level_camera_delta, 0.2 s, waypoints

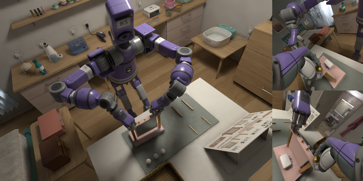R -163 842 457, 0 100 0, 80 0 -60, 23, tips 15 27 124, 24 64 126, 7 66 126, -10 40 66. L 8 842 541, 0 100 0, 99 0 16, 21, tips 15 -29 125, 24 -65 126, 6 -65 125, -10 -40 66. Base. Camera 1087, -12 75 65, 99 15 0

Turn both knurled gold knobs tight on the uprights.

R500500500500511500482t503526491i499491496m499486495r500500496 L501499500499500499482t503472489i498515495m500513495r500500495 B500500500
